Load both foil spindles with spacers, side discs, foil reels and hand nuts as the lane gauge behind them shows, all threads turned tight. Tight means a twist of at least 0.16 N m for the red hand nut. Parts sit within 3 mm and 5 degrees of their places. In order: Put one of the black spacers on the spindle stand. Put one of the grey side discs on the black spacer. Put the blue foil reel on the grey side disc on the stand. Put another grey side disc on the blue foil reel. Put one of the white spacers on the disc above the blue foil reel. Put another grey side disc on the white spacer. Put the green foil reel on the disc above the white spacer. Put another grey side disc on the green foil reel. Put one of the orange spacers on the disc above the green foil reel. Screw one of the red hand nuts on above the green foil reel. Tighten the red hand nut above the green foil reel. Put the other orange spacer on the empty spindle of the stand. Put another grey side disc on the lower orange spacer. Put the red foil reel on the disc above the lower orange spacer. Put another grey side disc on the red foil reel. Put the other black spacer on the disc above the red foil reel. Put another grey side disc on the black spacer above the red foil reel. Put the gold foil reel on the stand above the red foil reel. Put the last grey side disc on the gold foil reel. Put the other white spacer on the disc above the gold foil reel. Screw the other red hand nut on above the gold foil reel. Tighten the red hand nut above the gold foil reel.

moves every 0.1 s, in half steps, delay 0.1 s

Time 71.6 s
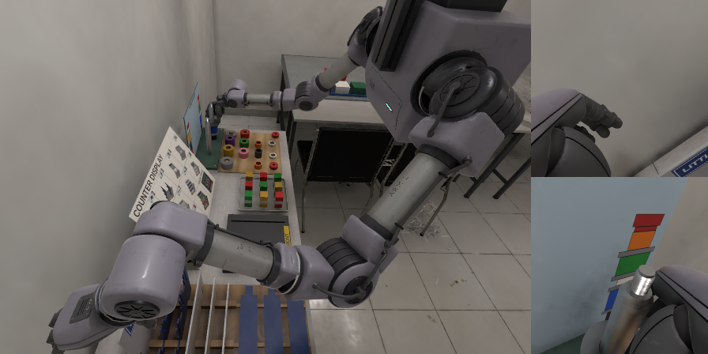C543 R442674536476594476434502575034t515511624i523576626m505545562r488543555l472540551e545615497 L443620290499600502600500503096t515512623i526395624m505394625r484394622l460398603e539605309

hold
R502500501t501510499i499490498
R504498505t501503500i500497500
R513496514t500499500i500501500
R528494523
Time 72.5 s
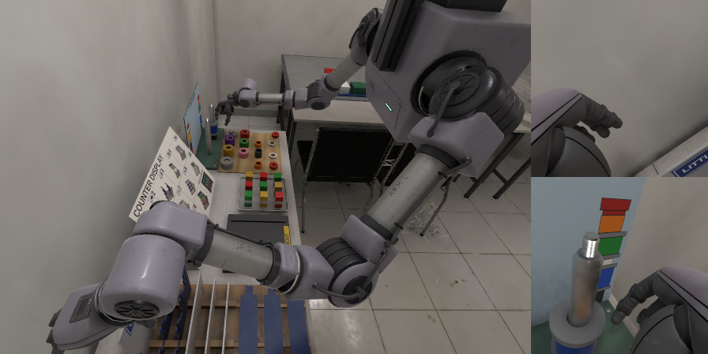C543 R456674539476594477435502576038t515509624i523579626m505545563r488543556l472540552e558616504 L443620290500600502600500503096t515512623i526395624m505394625r484394622l460398603e539605309

R599524453t500498500m500500506r500498507l500499505
R599526449m500500506r500499505l500499504
R598528451m500500505r500500504l500499504
R599528449
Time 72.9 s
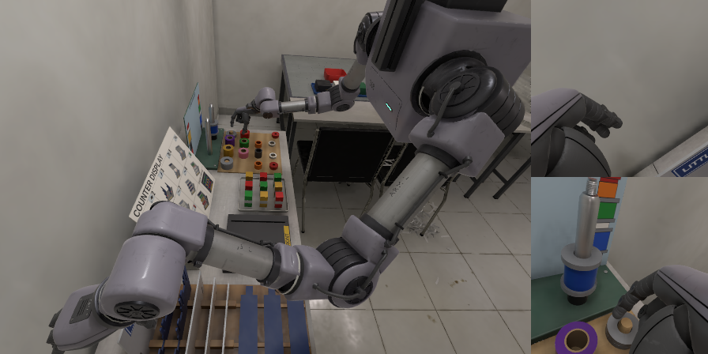C543 R477679530475594477435502576043t515506624i524586626m505544571r489540564l473538558e582618507 L443620290500600503600500503096t515512623i526395624m505394625r484394622l460398603e539605309

R596526450m500500502
R599528449
R598528451
R596528450
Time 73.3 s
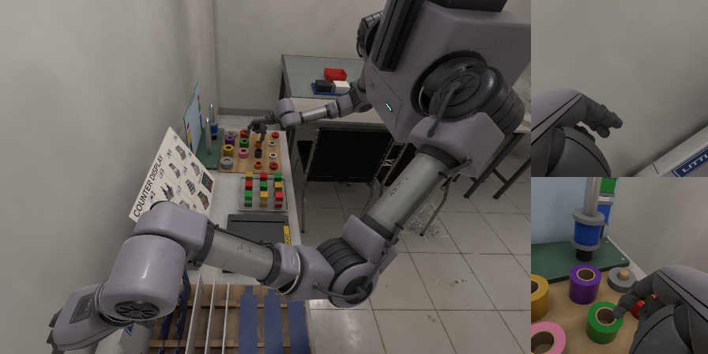C543 R498684519476594477435502576043t515506624i524586626m505544574r489540566l473538559e602616505 L444620290500600502600500503096t515512623i526395624m505394625r484394622l460398603e539605309

R594528450
R587530454
R562532469
R535530483
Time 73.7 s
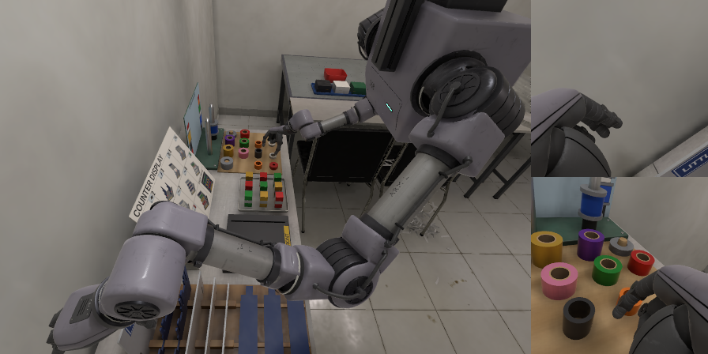C543 R517690509476594477435502576043t515506624i524586626m505544574r489540566l473538559e619614498 L444620290500600502600500503096t515512623i526395624m505394625r484394622l460398603e539605309

R510518494
R503508499
hold
hold
